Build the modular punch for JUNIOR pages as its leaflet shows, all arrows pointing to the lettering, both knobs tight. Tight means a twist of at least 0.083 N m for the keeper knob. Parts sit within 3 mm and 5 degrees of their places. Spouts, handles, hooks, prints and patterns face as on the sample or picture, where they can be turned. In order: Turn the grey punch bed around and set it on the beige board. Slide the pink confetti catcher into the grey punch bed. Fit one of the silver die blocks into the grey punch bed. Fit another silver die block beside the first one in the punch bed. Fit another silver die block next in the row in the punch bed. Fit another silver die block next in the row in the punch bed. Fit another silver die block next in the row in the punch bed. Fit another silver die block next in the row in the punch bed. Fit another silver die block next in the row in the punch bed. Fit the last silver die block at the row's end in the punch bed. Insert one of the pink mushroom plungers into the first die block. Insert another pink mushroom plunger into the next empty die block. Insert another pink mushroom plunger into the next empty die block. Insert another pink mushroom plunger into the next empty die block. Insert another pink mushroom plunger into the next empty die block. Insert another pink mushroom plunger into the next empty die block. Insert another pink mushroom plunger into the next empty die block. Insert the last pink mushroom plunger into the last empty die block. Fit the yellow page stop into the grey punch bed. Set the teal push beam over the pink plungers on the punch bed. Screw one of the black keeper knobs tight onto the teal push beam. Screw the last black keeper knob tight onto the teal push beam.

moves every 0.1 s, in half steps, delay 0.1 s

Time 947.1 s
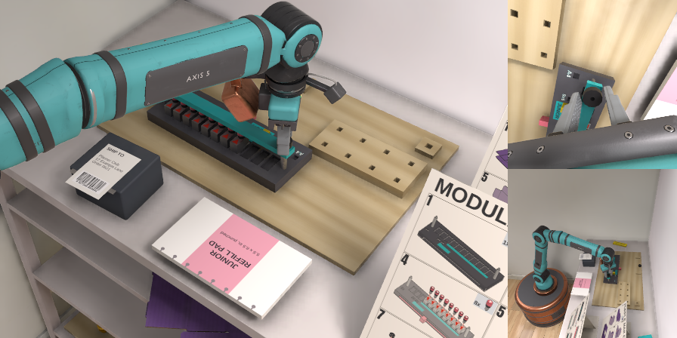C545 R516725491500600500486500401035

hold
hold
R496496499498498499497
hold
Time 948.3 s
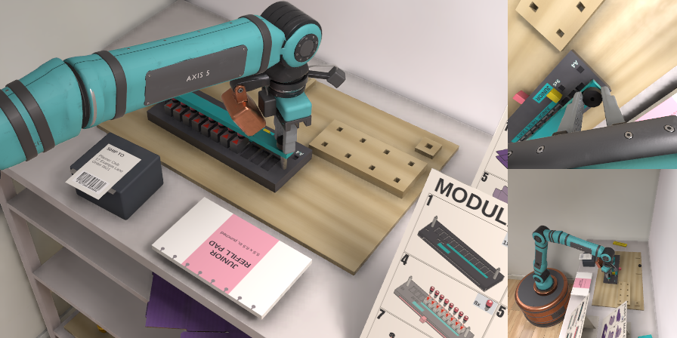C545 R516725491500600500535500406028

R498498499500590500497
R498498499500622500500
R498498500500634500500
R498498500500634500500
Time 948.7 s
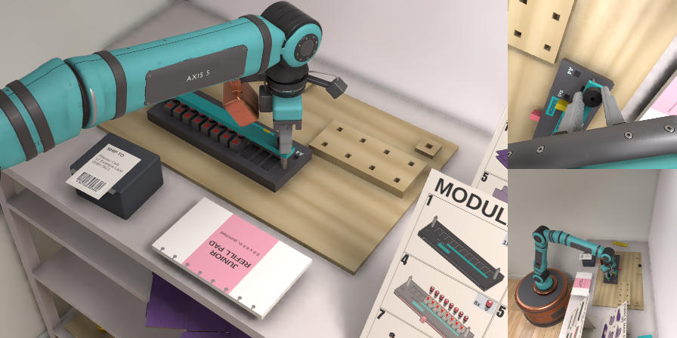C545 R516725491500600500491500400027

R498498501500634500500
R497498499500634500500
R497498500500634500500
R497498500500634500500
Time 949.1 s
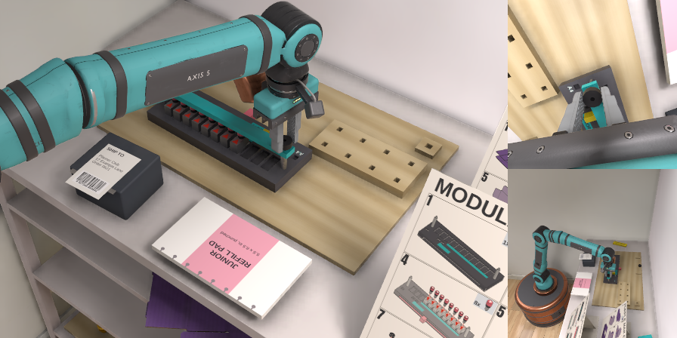C545 R516725491500600500420500440027

R497498501500634500500
R498498501500634500500
R498498500500634500500
R498498500500634500500
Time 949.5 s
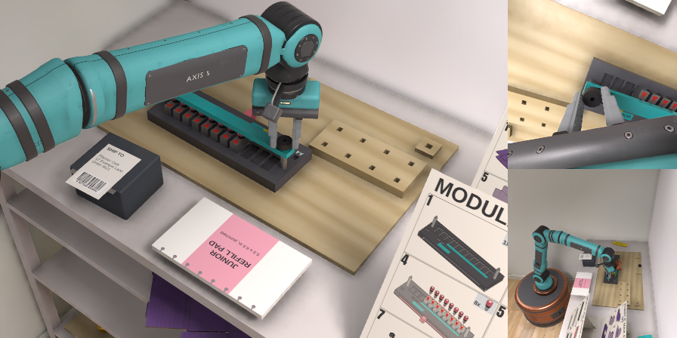C545 R516725491500600500402500519027

R498498501499634498500
R500498500499634498500
R500498500500634500500
R500498500501634498500
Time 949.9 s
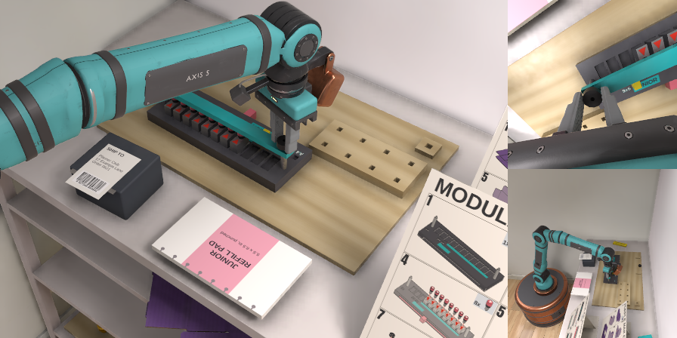C545 R516725491500600500439500580027

R500498500501634498500
R500498500498634498500
R500498500500634500500
R500498500500634500500
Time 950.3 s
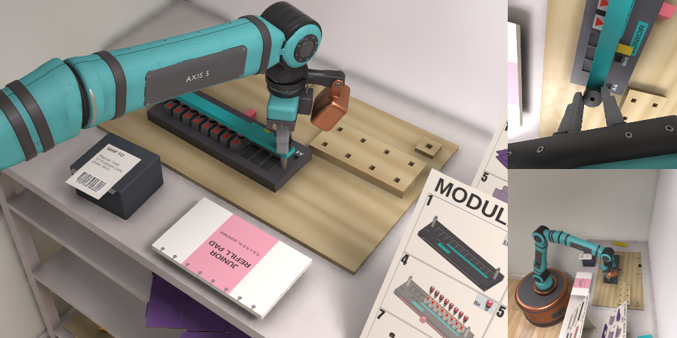C545 R516725491500600500528500596027

R499498498499634498500
R499498498499634498500
R498498499498634499500
R499498497500634500500
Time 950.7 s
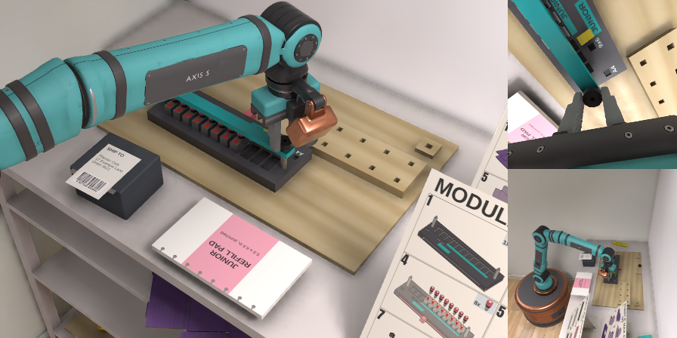C545 R516725491500600500590500543027

R499498498500626500500
R498498498500588500500
R498498498498544500500
hold
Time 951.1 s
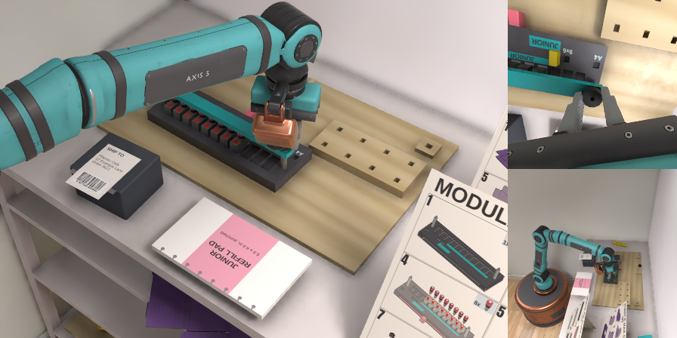C545 R516725491500600500597500475027

hold
R497498499500500500500
R497498499500498500508
R497498499500494500500
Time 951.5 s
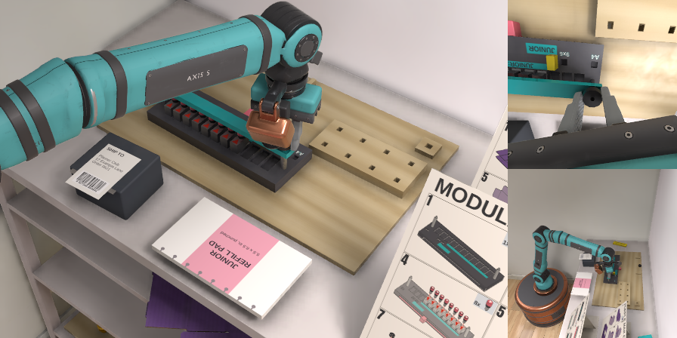C545 R516725491500600500593500465027

R497496499500482500500
R497496499500450500500
R497496499500414500500
R498498499500386500500
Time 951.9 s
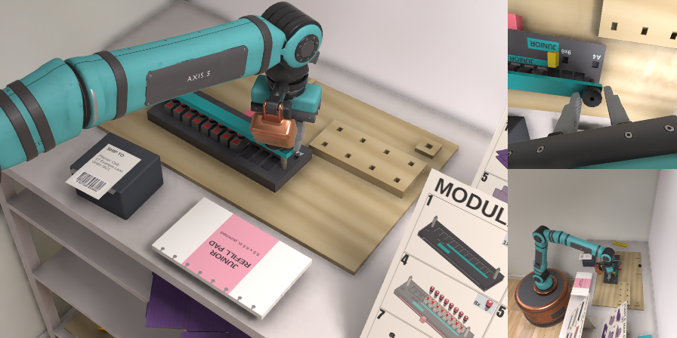C545 R516725491500600500596500471035

R498498500500374500500
R498498500500368500500
R498496499501366498500
R498496499501366498500
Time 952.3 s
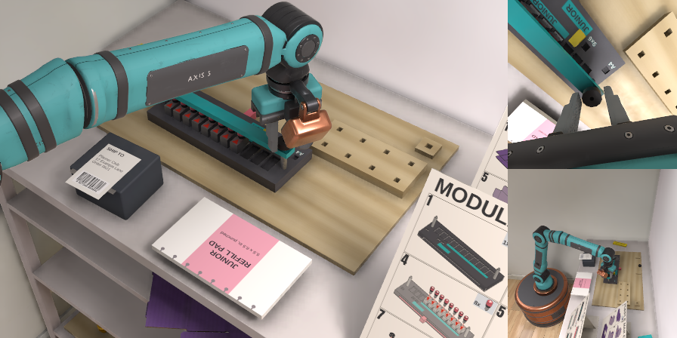C545 R516725491499600500592501539035

R497496500501366498500
R497498500500366500500
R497498499500366500500
R498496499500366500500
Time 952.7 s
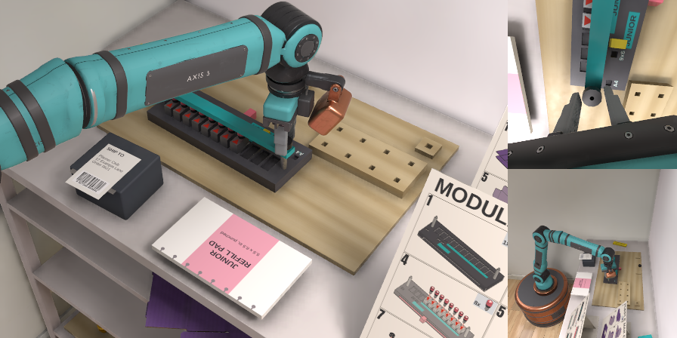C545 R516725491500600500533500594035

R498496500500366500500
R496496499500366500500
R497498501500366500500
R497498501502366501500
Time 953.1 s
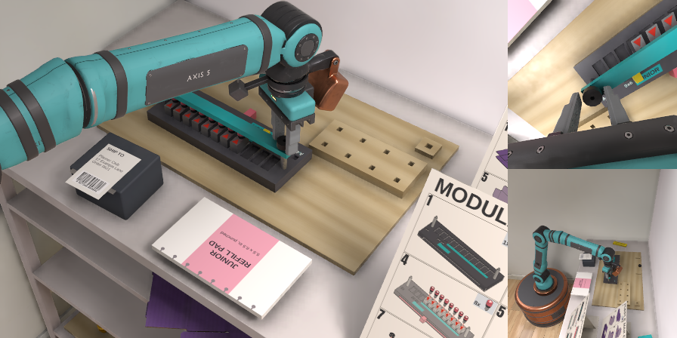C545 R516725491500600499452500588035

R497496500501366501500
R497496499500366500500
R497496499502366499500
R498498498500366500500
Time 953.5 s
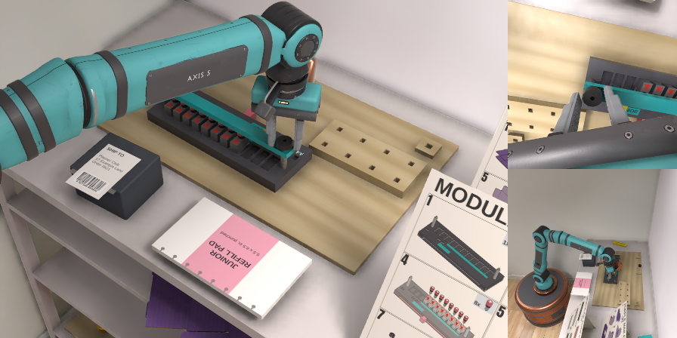C545 R516725491500600500401500514035

R498498498500366500500
R498498499500366500500
R497496501500366500500
R497496500500366500500
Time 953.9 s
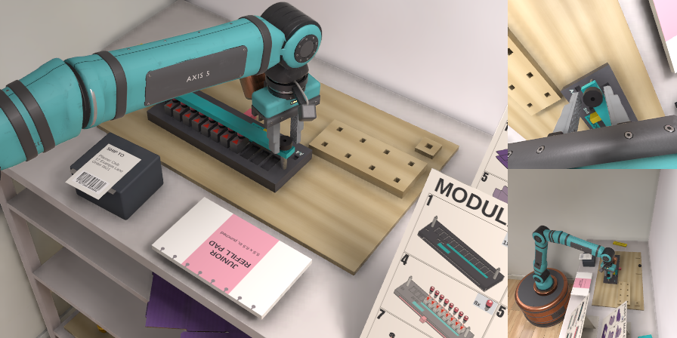C545 R516725491500600500423500436035

R497496500500366500500
R497498499500366500500
R498498499500374500500
R498498498500414500500
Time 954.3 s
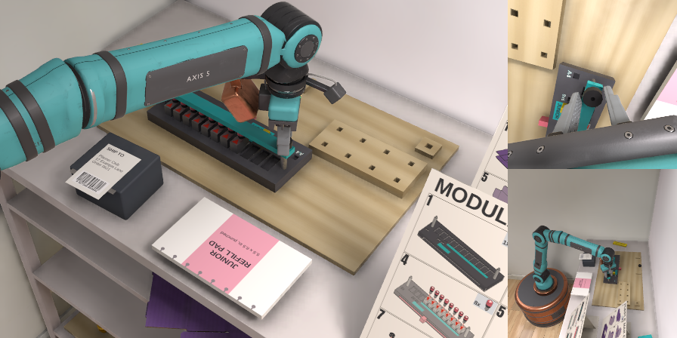C545 R516725491500600500496500400035

R498496500500458500500
hold
R498496499498498499497
hold
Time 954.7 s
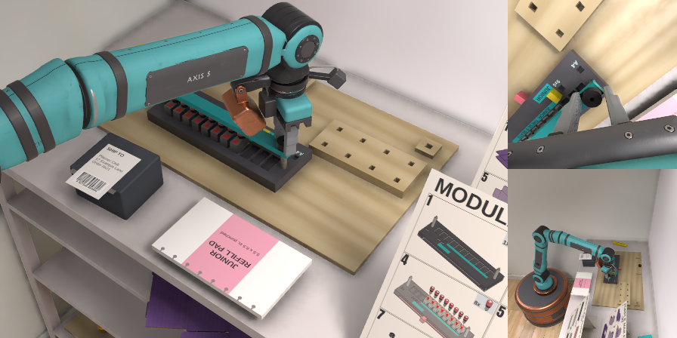C545 R516725491500600500534501406035

R496498499500500500497
hold
R496498499500500500497
R498496499
